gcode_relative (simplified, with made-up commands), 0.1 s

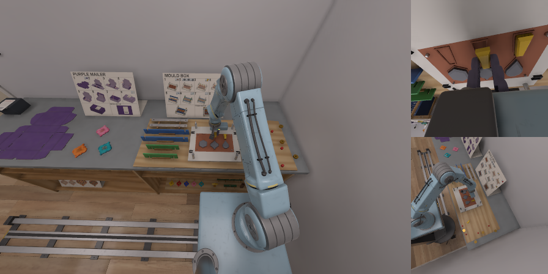R 547 145 57, 0 0 -100, 3 -100 0, 18. Base. Head 1 54. Camera 14 187 742, 59 1 -80, 2 -100 0

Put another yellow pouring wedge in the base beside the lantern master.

G91 G1 X0.6 Y0.7 Z-1.7 A0.0 B0.0 C0.0 S12.3
